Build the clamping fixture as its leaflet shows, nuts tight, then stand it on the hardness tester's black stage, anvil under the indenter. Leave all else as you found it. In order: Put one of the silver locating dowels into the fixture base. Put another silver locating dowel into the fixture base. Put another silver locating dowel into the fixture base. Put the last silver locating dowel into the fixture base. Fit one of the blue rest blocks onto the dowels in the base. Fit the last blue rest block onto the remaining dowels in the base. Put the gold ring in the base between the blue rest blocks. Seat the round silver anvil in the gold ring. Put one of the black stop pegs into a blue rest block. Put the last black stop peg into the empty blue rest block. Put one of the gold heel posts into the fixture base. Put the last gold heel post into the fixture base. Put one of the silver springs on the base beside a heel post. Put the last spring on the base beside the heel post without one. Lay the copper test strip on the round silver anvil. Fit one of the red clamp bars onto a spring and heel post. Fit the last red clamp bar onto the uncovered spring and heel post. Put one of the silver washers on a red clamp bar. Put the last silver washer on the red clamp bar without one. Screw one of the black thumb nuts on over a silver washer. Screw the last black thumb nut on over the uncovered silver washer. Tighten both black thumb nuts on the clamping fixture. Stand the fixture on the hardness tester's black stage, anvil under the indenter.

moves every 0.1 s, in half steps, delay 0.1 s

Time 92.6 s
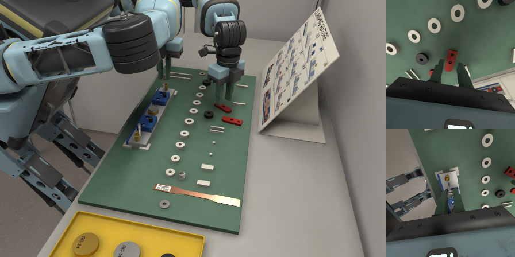C537 R481620474500600498598500480013e473561399 L529633460500600500575501566032e501565531

hold
hold
R500500500
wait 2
R500508500 L500510500
R500514500 L500522500502500501500
R500516500 L500530500
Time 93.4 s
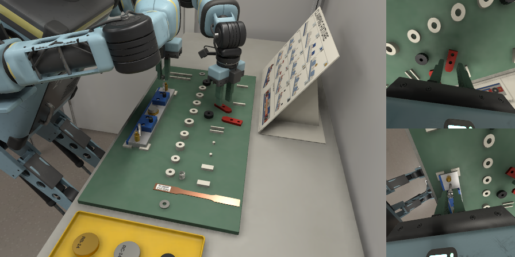C537 R481621475500600499598500480013e473562399 L529635460500600500575500566032e501566531

R500516500502500501500 L501526498
R500520500e501504498 L500516500
R500524500
R498530499
R498532499
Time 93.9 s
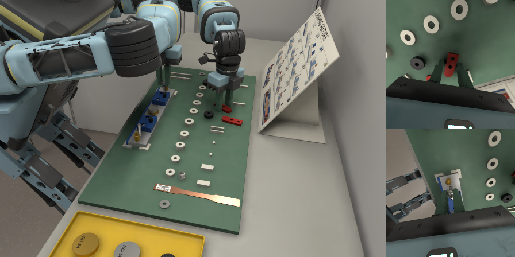C537 R481627475500600499598500480013e474564399 L529639460499600500575500566032e501569531

R500530500
R502522501
R500512500
hold
R500500500
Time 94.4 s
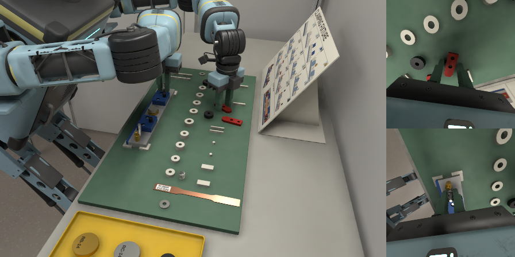C537 R480632475500600499598500480013e474567399 L529639460499600500575500566032e501569531

L500500500500500500468
hold
hold
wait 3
R500500500500500500510
R500500500500500500508
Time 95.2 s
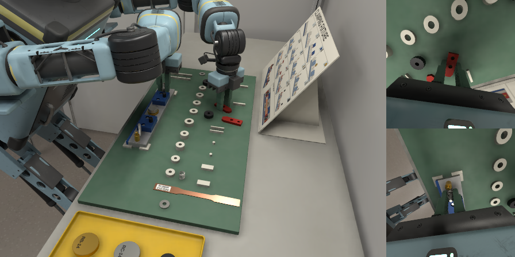C537 R481632475500600499598500480013e474567399 L529639460499600500575500566022e501569531

hold
hold
R500498500
R500492500
R500484500
R500478500
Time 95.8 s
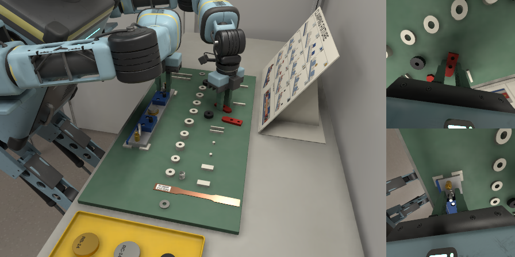C537 R481631475500600499598500480021e474566399 L529639460499600500575500566022e501569531

R500472500
R501466498
R504466486500498500500
R507472469498492499500
R511480445500486500500e492488446
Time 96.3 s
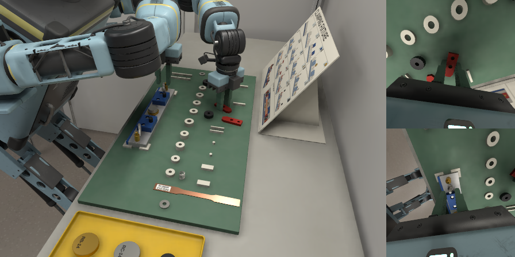C537 R481623473500600499598500481021e473562395 L529639460499600500575500566022e501569531

R515486423500482500500e488492424
R519490408500478500500e482496414
R521494402500476500500
R519496400499476502500
R519498400498476501500
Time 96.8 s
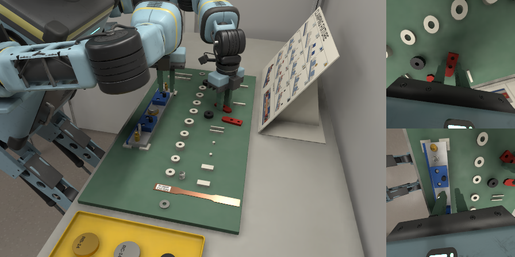C537 R486620450500600500600500501021e468562372 L529639460499600500575500566022e501568531

R519500401498476499503
R519502400500474500500e457504422
R521502400500476500500e454506425
R521500400498476499500e453508431
R521500400498476499500
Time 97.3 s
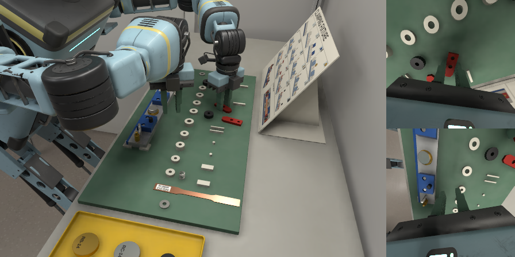C537 R491620422500600500597500524024e456565351 L529639460500600500575500566022e501568531

R519500400500476500500 L500502500
R519500400500474500500
R521500400498474499500
R520504406498478499500
R516512417498480499500e463508467
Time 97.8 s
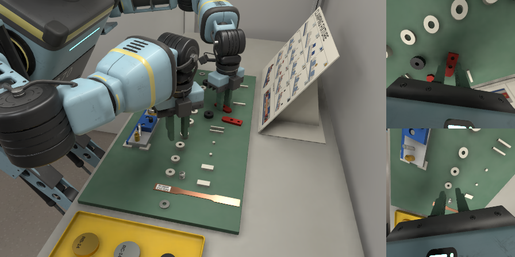C537 R496620395501600500589500546024e443569337 L529639460499600500575500566022e501568531

R511524437500484500500e471508478
R508538463500492500500
R504540485498496499500
R501530496
R500518500
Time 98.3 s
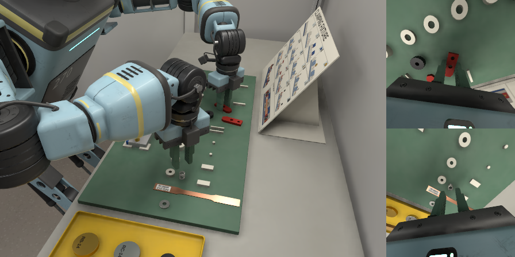C537 R499628383501600499583500555024e439573334 L529639460499600500575500566022e501568531

hold
hold
R500502500
hold
R500500500
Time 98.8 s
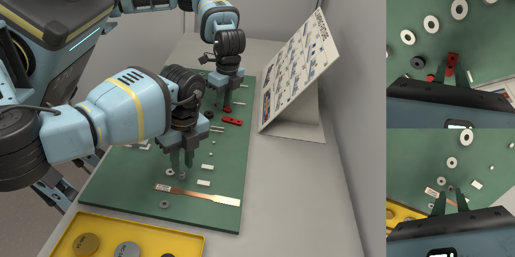C537 R498630383501600499584500555024e439573334 L529639460499600500575500566022e501568531

hold
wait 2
R500506500
R500514500
R500522500
R500528500
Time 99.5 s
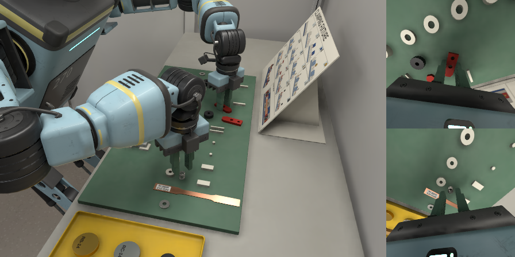C537 R499632383501600499584500555024e439575334 L529639460499600500575500566022e501568531

R500524500
R500516500
R500508500
hold
hold
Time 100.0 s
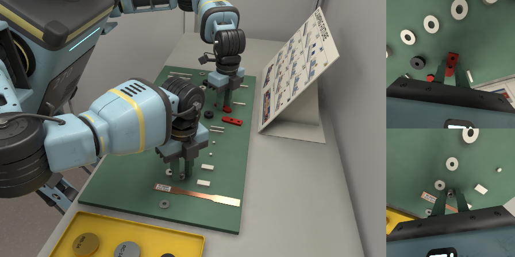C537 R499636383501600499584500555024e439577334 L529639460499600500575500566022e501568531

R500500500500500500476
hold
hold
hold
R500498500
R500492500
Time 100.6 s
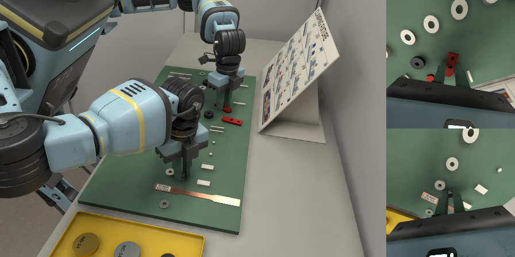C537 R498636383501600499584500555013e439576334 L529639460499600500575500566022e501568531

R500482500
R500470500
R499458502e496474499
R493452511502504501500
R482450522500510500500
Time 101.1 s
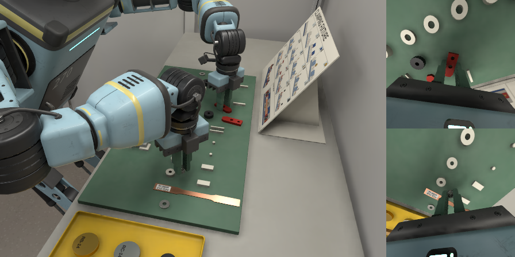C537 R498628383501600499584499555013e439572334 L529639460499600500575500566022e501568530

R463460544499520502500
R448470562500526500500
R438484574502530501500
R435490580502534501500e517484515
R433496579501534502500e523480521
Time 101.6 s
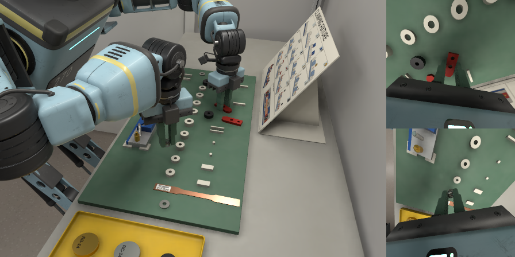C537 R486620398501600499594499535013e441567336 L529639460499600500575500566022e501568530

R436500576499532502500e530482527
R444500568501528502500
R454500554502524501500
R469500537502516501500
R482500522500508500500
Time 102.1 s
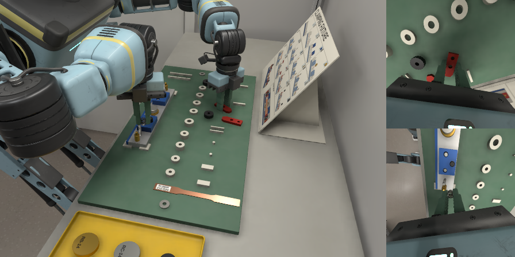C537 R470620416501600499600499509013e448564343 L529639460499600500575500566022e501568531

R491500510499504502500
hold
hold
hold
hold
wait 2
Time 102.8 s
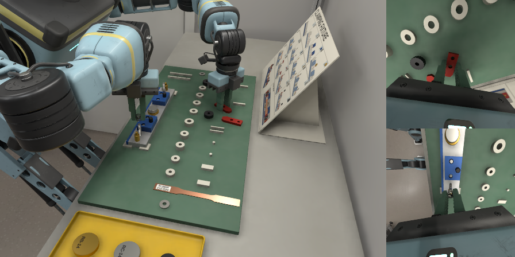C537 R469620418500600499600500506013e449564344 L529639460499600500575500566022e501568531

R500508500
R500516500
R500516500
R500514500501500498500
R500520500
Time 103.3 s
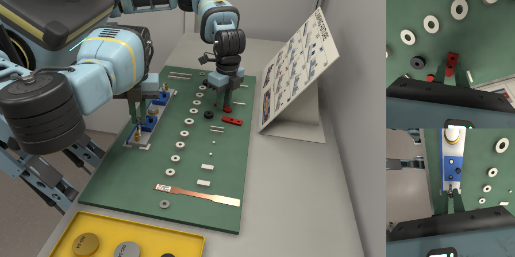C537 R469623418501600499600499506013e450566344 L529639460499600500575500566022e501568531

R500526500
R500530500
R499532502
R500530500e503510503
R500522500
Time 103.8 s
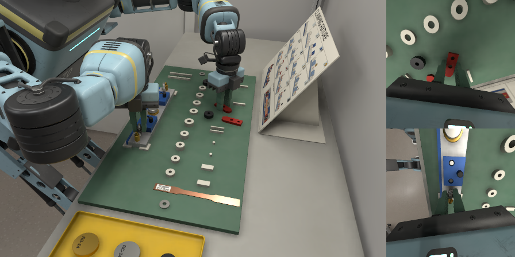C537 R469631418501600499600499506013e450570344 L529639460499600500575500566022e501568531

R500512500
R500504500
hold
hold
R500502500500500500510
R500502500500500500508
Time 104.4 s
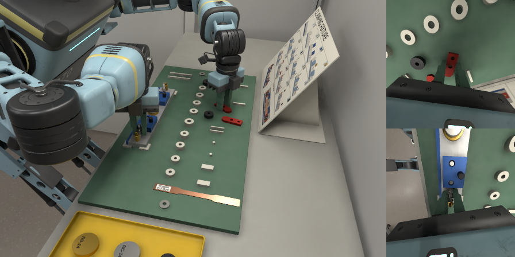C537 R469632418501600499600499506020e451570344 L529639460499600500575500566022e501569531

hold
hold
R500496500
R500492500
R500484500
R502476501
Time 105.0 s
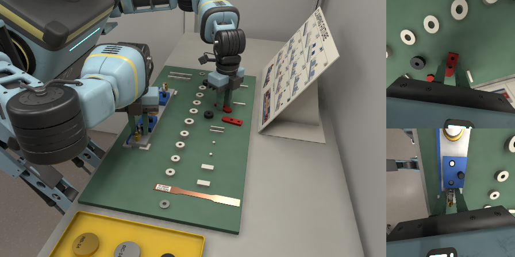C537 R469631418501600499600499506021e450569344 L529639460499600500575500566022e501568531

R502470499
R502464499
R509466488499492502500
R522472473500478500500
R536480452500464500500
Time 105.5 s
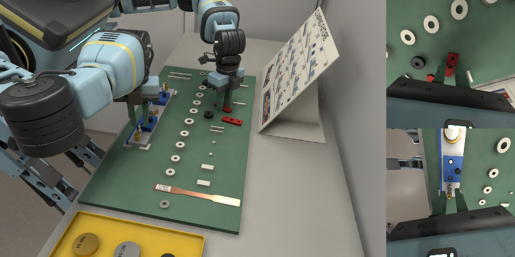C537 R470623416501600499599500511021e448566342 L529639460499600500575500566022e501569530

R551484435500452500500
R560490425500442500500e465508470
R564496418500438500500e468506475
R566498417498436499503
R566500417498434499500
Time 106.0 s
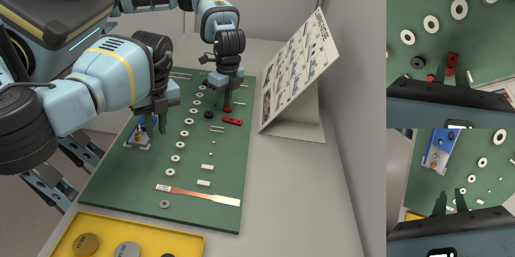C537 R485620397500600500582500557021e439568335 L529639460499600500575500566022e501568531

R569500415498434499500
R567502415499436498500
R560506423499440498500
R553516436498448499500e502508501
R539532455498462499500e507506504
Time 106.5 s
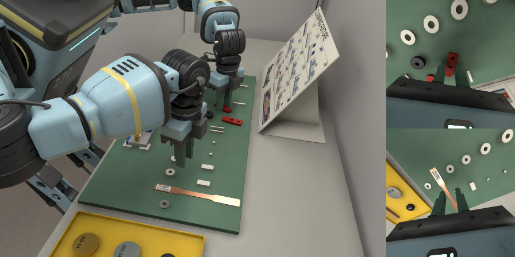C537 R503620375500600500537500593024e438572334 L529639460500600500575500566022e501568531

R521546475499478498500
R509548488499490498500
R503536497
R502520501
R499510502500500500500
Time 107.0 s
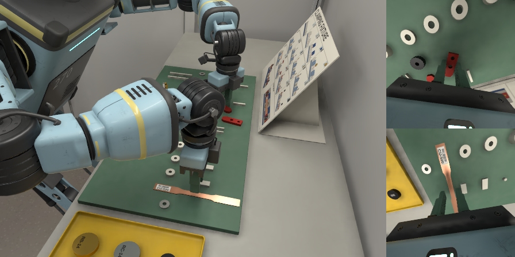C537 R507631370501600499522500597024e439575334 L529639460499600500575500566022e501568531

hold
hold
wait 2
R500508500
R500516500502500501500
R500522500
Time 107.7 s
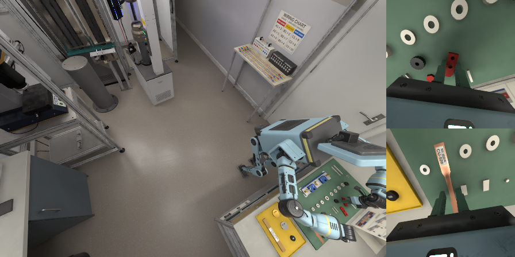C560 R730785216500600499590500544024e658729246 L813791255500600501599500483022e851721321

R500524500
R501524502
R500518500
R500510500
R500506500500500500476
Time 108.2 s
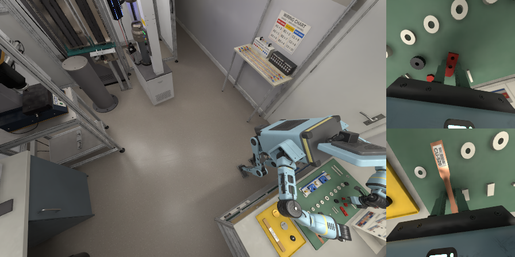C560 R730790216501600499590500544024e658731246 L813791256500600501599500483022e851721321

hold
hold
hold
hold
R500498500
R500488500
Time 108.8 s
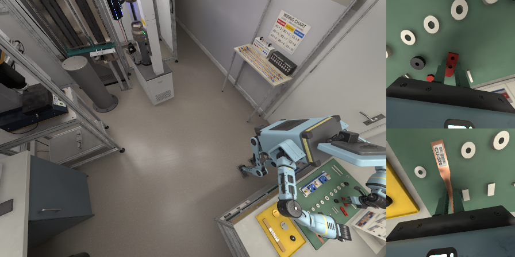C560 R730790216501600499590500544011e658731245 L813791256500600501599500483022e851721321

R500472500
R501458502
R504450509500506500500
R514450522500514500500e503474500
R524458544501526502500e513474498
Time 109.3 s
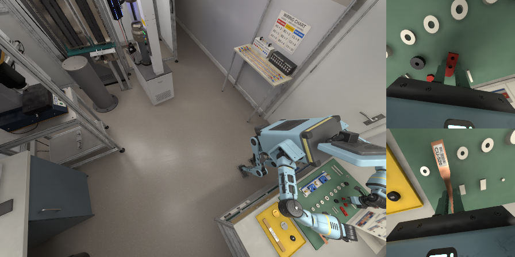C560 R731779218501600499592499539011e658726246 L813791255500600501599500483022e851721321

R537468565503538500500e519480496
R544480579502548499500e519484496
R545490586500552500500
R547492589500554500500
R548496591501556502500
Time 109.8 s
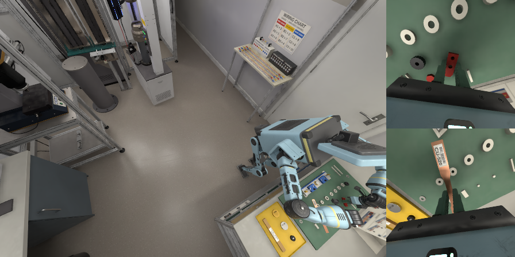C560 R742774239500600499600500496011e665722244 L813791255500600501599500483022e851720321

R549500588503554500500e550488491
R547500587502554499500e555486495
R547500589500554500500e559482497
R547498589500554500500
R548500591500556500500
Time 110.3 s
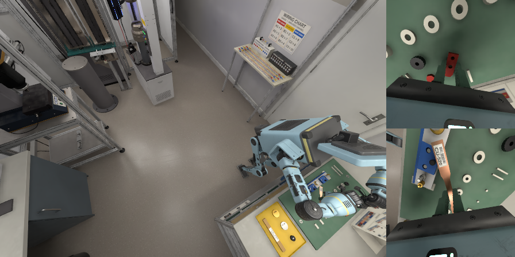C560 R755774264499600499585500448011e682718243 L813791255500600501599500483022e851721321

R549498588502554499500
R545498583502550499500
R541500574500546500500e568482513
R533500560500538500500e557482514
R524502544502528499500
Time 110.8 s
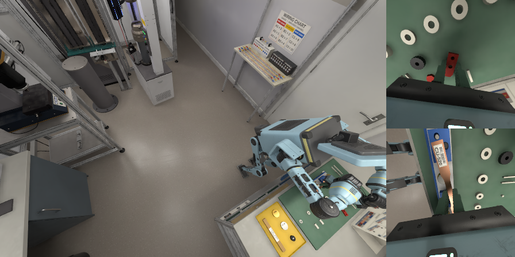C560 R767774285499600499554499416011e701714246 L813791256500600501599500483022e851721321

R513506525502518499500
R505510511
R502508503
R501504502500500500500
R500500500
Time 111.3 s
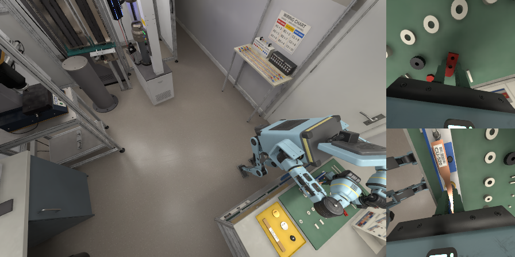C560 R769775288500600499547500412011e705715247 L813791255500600501599500483022e851720321

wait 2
R498508504
R496516505
R496522505
R497522502
R500520500
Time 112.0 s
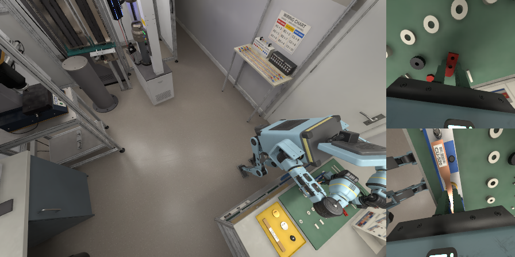C560 R768779289500600499547500412011e705717246 L813791255500600501599500483022e851720321

R502514499
R502508496
R502504496
R500502497
hold
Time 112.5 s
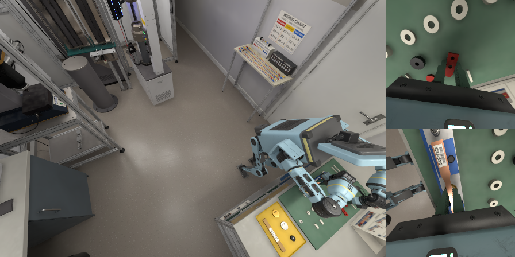C560 R769782289499600499547500412011e706718246 L813791255500600501599500483022e851720321

R500500500500500500500
hold
R500500500500500500510
hold
hold
hold
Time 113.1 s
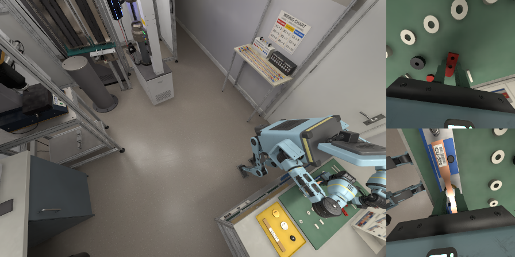C560 R769782289499600499547500412021e706718246 L813791255500600501599500483022e851720321

L500500500
R500492500 L500492500
R502484499 L500484500
R499482496500496500500 L500470500
R497484490500488500500 L498460501
R497488475500474500500 L497452510500506500500
R496492461500458500504e477500495 L492452520500512500500
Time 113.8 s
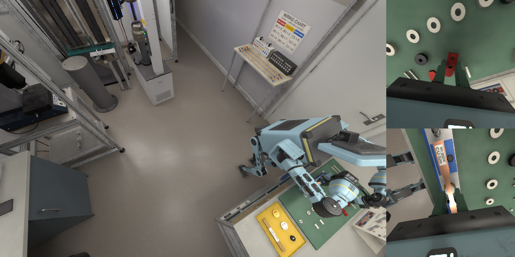C560 R768778287499600499553500415021e703717246 L813784256500600501598500482022e851716322

R495496445501440502500e469500491 L484458543500524500500e516468526
R492496434500426500506 L473468566500536500500
R492498427500418500500 L467478581501544502500
R491500423500416500503 L464488587501550502500
R491500423500416500500 L464494590500552500500
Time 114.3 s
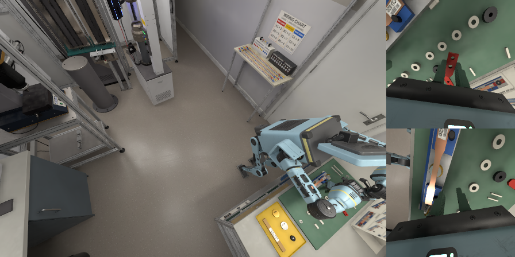C560 R767777270499600500593501464031e694720243 L807775272500600500588500453022e858711331

R491500430498422501500e475508496 L465498592502552499500
R494500443498434501500e482500498 L465500589503550500500
R495500455500448500500 L467500585501548502500
R496502471500468500500 L471500570501540502500
R498506484500484500500 L476502556503532500500
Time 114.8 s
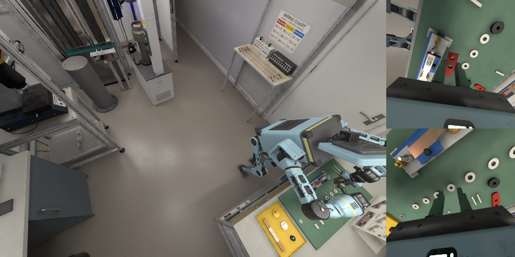C560 R765777254499600500597501523031e689722243 L798774295500600500558500418022e862709338

R500502493499492498500 L485500538500522500500
L491500521500512500500
L494500509
L498500504501502502500
hold
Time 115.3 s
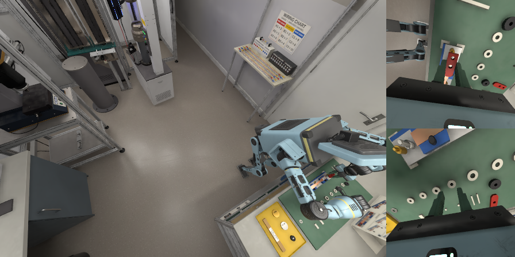C560 R764777253500600499596500528031e688722243 L795774303500600501546501411022e863709339

hold
hold
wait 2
R509502499 L500508500500500497500
R521504495 L502514499
R538506485 L502516499
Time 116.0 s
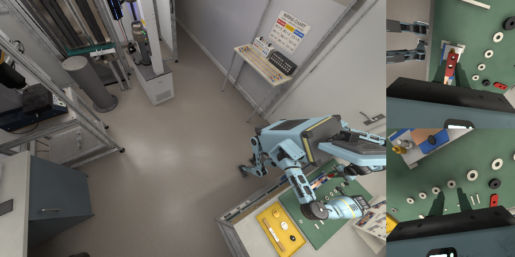C560 R766777252500600499596500528031e690723243 L795775303500600501545501411022e863710338

R556508479 L500514500
R573512475 L500518500
R587516470 L500522500
R593516468 L500522500
R590514468e595506533 L502518499
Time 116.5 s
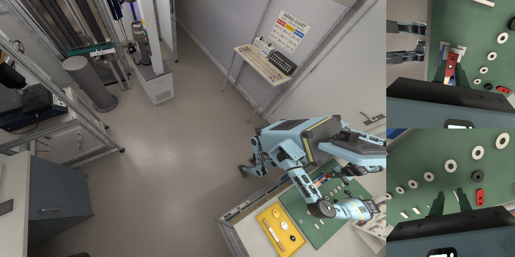C560 R784781246499600500596501528031e710726247 L795780303500600501545501411022e863713337

R578512471 L500510500
R564510476
R544508486499498498500
R526504491
R513502493
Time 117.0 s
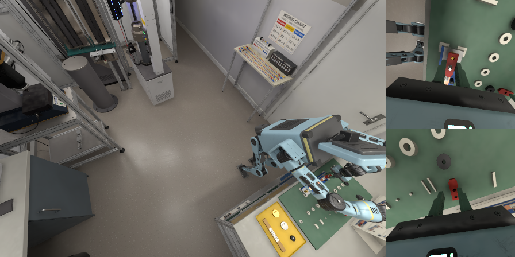C560 R802783240499600500596501529031e727728255 L795782303500600501545501411022e863714337

R505500497
hold
hold
hold
L500502500500500500510
L500502500500500500507
